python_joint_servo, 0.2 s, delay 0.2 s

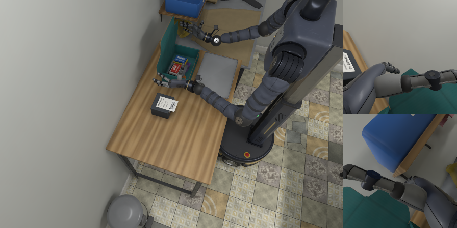R joints 14 22 -35 77 78 31 40, 642 -168 173, 76 64 11, 64 -77 8, 96, tips 122 3 32, 20 101 126, 4 139 114, -16 134 108, -35 118 92. L joints 7 18 -29 83 81 35 29, 620 177 173, 84 -53 11, -53 -85 -8, 96, tips 116 8 53, 21 -102 125, 4 -140 114, -15 -133 108, -35 -118 91. Torso joints 830. Base. Camera 258 923 1217, 19 -42 -89, -92 -39 -1
right.servo_j([0.239, 0.388, -0.616, 1.352, 1.354, 0.539, 0.703])
right.gripper.move(0.096)
right.move_thumb(0.122, 0.003, 0.032)
right.move_index(0.020, 0.101, 0.126)
right.move_middle(0.004, 0.139, 0.114)
right.move_ring(-0.016, 0.134, 0.108)
right.move_little(-0.035, 0.118, 0.092)
left.servo_j([0.127, 0.313, -0.515, 1.441, 1.412, 0.603, 0.507])
left.gripper.move(0.096)
left.move_thumb(0.116, 0.008, 0.053)
left.move_index(0.021, -0.102, 0.125)
left.move_middle(0.004, -0.140, 0.114)
left.move_ring(-0.015, -0.133, 0.108)
left.move_little(-0.035, -0.118, 0.091)
torso.move(0.830)
base.move(0.000, 0.000, 0.000)

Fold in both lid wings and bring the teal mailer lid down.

right.servo_j([0.365, 0.344, -0.659, 1.186, 1.302, 0.539, 0.798])
right.gripper.move(0.095)
right.move_thumb(0.122, 0.002, 0.032)
right.move_index(0.021, 0.103, 0.125)
right.move_little(-0.034, 0.117, 0.092)
left.servo_j([0.245, 0.291, -0.534, 1.294, 1.379, 0.589, 0.588])
left.move_thumb(0.120, 0.003, 0.043)
left.move_index(0.021, -0.103, 0.125)
left.move_middle(0.004, -0.139, 0.114)
left.move_little(-0.035, -0.120, 0.090)
